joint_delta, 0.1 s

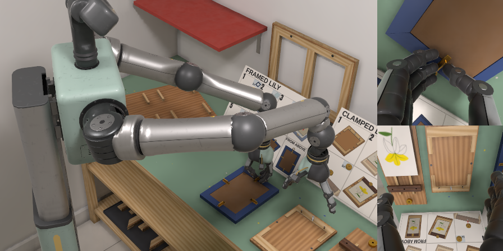R joints 102 26 -118 62 -75 20 8, 660 -274 234, -1 0 -100, -47 88 0, 126, tips 0 -82 141, 23 80 144, 0 80 143, -23 79 144. L joints 67 -2 -76 29 -75 -23 91, 628 53 36, -1 0 -100, -92 40 1, 6, tips 0 13 145, 23 -11 147, 0 -10 146, -23 -11 147. Torso joints 815. Base. Camera -1 -1373 1443, 20 77 -61, 97 -25 -1

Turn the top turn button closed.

Rt500500500i500500500m500500500 L498498509495499492534498t500499500i500500500m500500499r500500500 B500500500
